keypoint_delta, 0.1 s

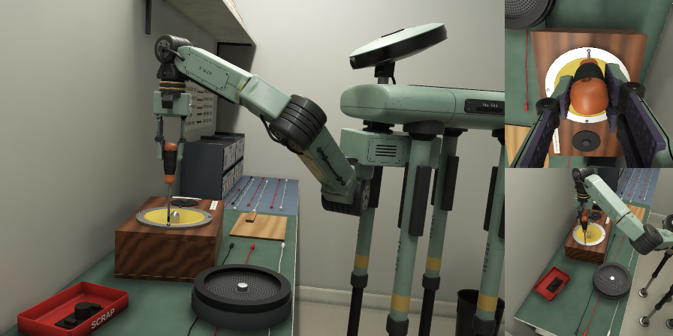R -195 137 1052, 0 100 1, -100 0 -3, 31. Base. Camera 462, 1 15 99, 100 -7 0

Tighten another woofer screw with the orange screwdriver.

R500506502469500496531500499 B500500500
